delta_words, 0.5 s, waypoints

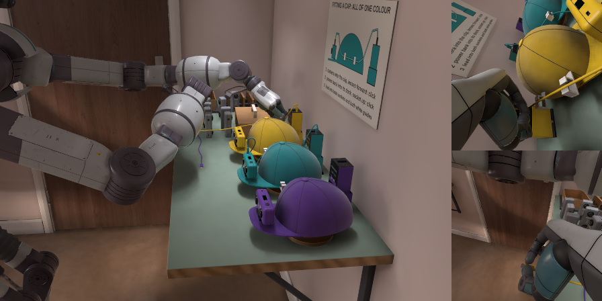R -238 499 1359, -48 87 -5, -11 -1 99, 0, tips 26 44 134, 27 71 136, 9 56 78. L 216 478 1421, 53 83 15, -46 14 87, 0, tips 23 -51 133, 28 -64 135, 9 -56 78. Base. Camera 573, 0 39 92, 100 0 0

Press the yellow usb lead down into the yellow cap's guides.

R right 3 down 2 near 13 tipright 1 open 1t501506497i501495497m500500500 L right 1 down 3 near 6 tipaway 0t503488494i503511493m500500500 B500500500
